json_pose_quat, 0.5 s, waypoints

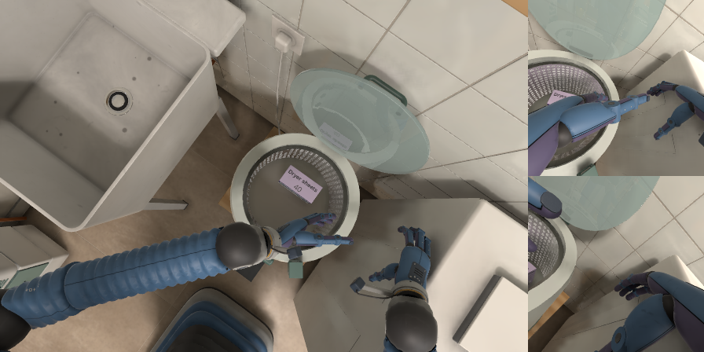R 794 -122 731, 0 0 -100, 100 0 0, 116, tips 15 -27 139, 23 111 142, 6 111 142, -11 111 137. L 697 12 783, -9 -91 -42, -80 -19 57, 74, tips 93 -62 116, 26 -150 122, 5 -151 134, -14 -143 128. Camera 725 199 1523, 6 5 -100, 59 -81 0
{"right": {"position": [0.794, -0.122, 0.731], "rotation": [0.000, 0.707, 0.707, -0.001], "gripper": 0.116, "thumb": [0.015, -0.027, 0.139], "index": [0.023, 0.111, 0.142], "middle": [0.006, 0.111, 0.142], "ring": [-0.011, 0.111, 0.137]}, "left": {"position": [0.697, 0.012, 0.783], "rotation": [0.499, 0.741, -0.398, 0.209], "gripper": 0.074, "thumb": [0.093, -0.062, 0.116], "index": [0.026, -0.150, 0.122], "middle": [0.005, -0.151, 0.134], "ring": [-0.014, -0.143, 0.128]}}

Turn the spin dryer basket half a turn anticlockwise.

{"left": {"position": [0.697, 0.012, 0.780], "gripper": 0.031, "thumb": [0.062, -0.120, 0.084], "index": [0.027, -0.161, 0.111], "middle": [0.004, -0.172, 0.118], "ring": [-0.018, -0.162, 0.113]}}
